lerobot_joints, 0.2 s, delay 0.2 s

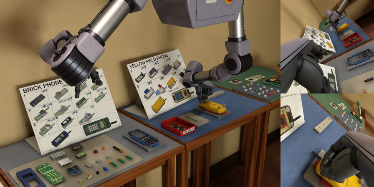R joints -13 3 81 -36 -68 99, 307 -393 56, 1 1 -100, 11 -99 -1, 5, tips 14 35 125, 21 57 126, 5 54 124, -12 42 56, -28 40 51. L joints -18 53 125 90 -68 -58, 319 282 289, 0 -17 -99, -18 97 -17, 96, tips 15 12 123, 26 -105 124, 5 -106 125, -16 -106 122, -40 -102 103. Torso joints 731. Base. Camera -832 924 767, 73 -58 -36, -63 -78 -3
{"right_j1.pos": -13.2, "right_j2.pos": 3.0, "right_j3.pos": 80.6, "right_j4.pos": -36.5, "right_j5.pos": -67.6, "right_j6.pos": 98.8, "right_grip.pos": 5, "right_thumb_x.pos": 14.0, "right_thumb_y.pos": 35.4, "right_thumb_z.pos": 124.7, "right_index_x.pos": 21.3, "right_index_y.pos": 57.0, "right_index_z.pos": 125.5, "right_middle_x.pos": 5.0, "right_middle_y.pos": 54.0, "right_middle_z.pos": 124.4, "right_ring_x.pos": -11.7, "right_ring_y.pos": 42.0, "right_ring_z.pos": 55.7, "right_little_x.pos": -27.6, "right_little_y.pos": 39.5, "right_little_z.pos": 51.1, "left_j1.pos": -17.8, "left_j2.pos": 53.3, "left_j3.pos": 125.0, "left_j4.pos": 89.6, "left_j5.pos": -68.1, "left_j6.pos": -58.2, "left_grip.pos": 100, "left_thumb_x.pos": 15.0, "left_thumb_y.pos": 12.0, "left_thumb_z.pos": 123.1, "left_index_x.pos": 25.9, "left_index_y.pos": -105.5, "left_index_z.pos": 124.4, "left_middle_x.pos": 5.0, "left_middle_y.pos": -106.2, "left_middle_z.pos": 125.3, "left_ring_x.pos": -16.1, "left_ring_y.pos": -106.3, "left_ring_z.pos": 121.7, "left_little_x.pos": -39.7, "left_little_y.pos": -102.0, "left_little_z.pos": 103.2, "t1.pos": 731.2, "forward.pos": 0.0, "left.pos": 0.0, "turn_left.pos": 0.0}

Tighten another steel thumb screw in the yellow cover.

{"right_j1.pos": 2.4, "right_j2.pos": 3.5, "right_j3.pos": 67.5, "right_j4.pos": -22.4, "right_j5.pos": -96.6, "right_j6.pos": 136.8, "right_grip.pos": 0, "right_thumb_x.pos": 17.0, "right_thumb_y.pos": 49.0, "right_thumb_z.pos": 120.4, "right_index_x.pos": 20.4, "right_index_y.pos": 50.2, "right_index_z.pos": 123.5, "right_middle_x.pos": 5.0, "right_middle_y.pos": 51.3, "right_middle_z.pos": 123.5, "right_ring_x.pos": -11.6, "right_ring_y.pos": 42.0, "right_ring_z.pos": 55.6, "right_little_x.pos": -27.4, "right_little_y.pos": 39.6, "right_little_z.pos": 51.0, "left_j1.pos": -17.7, "left_j2.pos": 53.3, "left_j3.pos": 124.9, "left_j4.pos": 89.6, "left_j5.pos": -68.2, "left_j6.pos": -58.2, "left_grip.pos": 100, "left_thumb_x.pos": 15.0, "left_thumb_y.pos": 12.0, "left_thumb_z.pos": 123.1, "left_index_x.pos": 25.9, "left_index_y.pos": -105.4, "left_index_z.pos": 124.4, "left_middle_x.pos": 5.0, "left_middle_y.pos": -106.2, "left_middle_z.pos": 125.3, "left_ring_x.pos": -16.1, "left_ring_y.pos": -106.3, "left_ring_z.pos": 121.7, "left_little_x.pos": -39.7, "left_little_y.pos": -102.0, "left_little_z.pos": 103.2, "t1.pos": 731.1, "forward.pos": 0.0, "left.pos": -0.1, "turn_left.pos": 0.0}
